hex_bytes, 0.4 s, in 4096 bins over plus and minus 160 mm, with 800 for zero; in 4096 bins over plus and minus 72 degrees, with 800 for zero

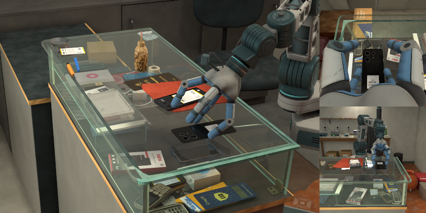R 112 670 1240, -61 74 -27, 20 47 86, 107, tips 0 -63 157, 63 0 158, 0 62 158, -63 0 158. Camera 717, 1 46 89, 100 -3 0

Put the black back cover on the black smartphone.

7D782280880080080085880088E80176780080180076D7FF89E8007FE
